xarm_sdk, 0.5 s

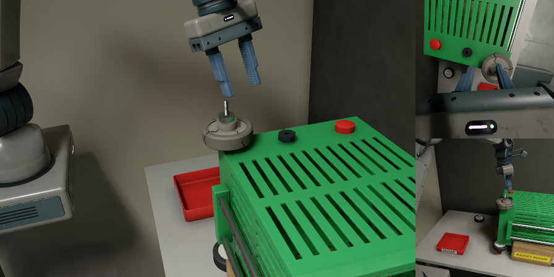R 514 -327 452, 19 -21 -96, -96 -26 -13, 44. Base. Camera 307 -927 691, 20 86 -47, 96 -27 -7
arm.set_servo_cartesian([513.6, -326.6, 452.2, -172.3, -14.7, -76.8])
arm.set_gripper_position(336)
base.move(0.0, 0.0, 0.0)

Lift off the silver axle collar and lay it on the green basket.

arm.set_servo_cartesian([492.5, -320.0, 456.0, -178.8, -32.0, -63.6])
arm.set_gripper_position(341)
